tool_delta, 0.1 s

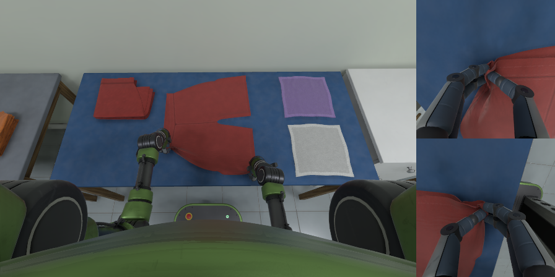R 212 938 233, 0 100 0, 19 0 -98, 0, tips 0 -7 144, 12 3 146, -12 2 146. L -209 935 364, 0 100 0, 23 0 97, 0, tips 0 11 144, 12 -2 147, -12 -3 146. Base. Head 0 66. Camera 1735, 0 91 41, 100 0 0

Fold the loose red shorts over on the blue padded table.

R500496501500500500500t500526484i500477487m500480488 L500504502500500500500t500473484i500523486m500522488 B500500500 E499500
